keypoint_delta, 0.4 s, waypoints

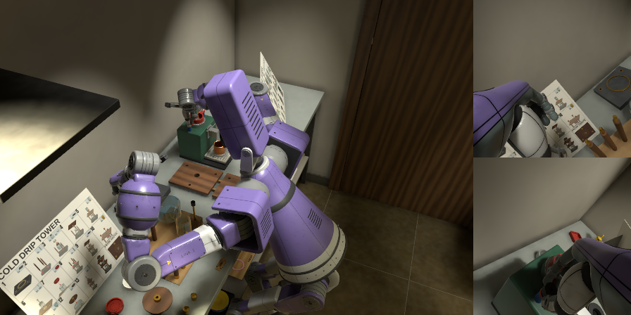R -210 1099 1584, 0 100 0, 5 0 100, 13, tips 14 32 124, 24 61 125, 6 60 125, -10 42 56. L -327 929 931, 0 100 0, 85 0 -52, 43, tips 15 -18 124, 24 -75 126, 6 -76 125, -10 -40 66. Base. Camera 1313, 0 64 77, 100 -1 0

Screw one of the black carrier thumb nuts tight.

R501499502503501496496500505t501498500i500504500m500503500r500499500 L501500500496499503503499499t500499500i500501500r500500500 B500500500
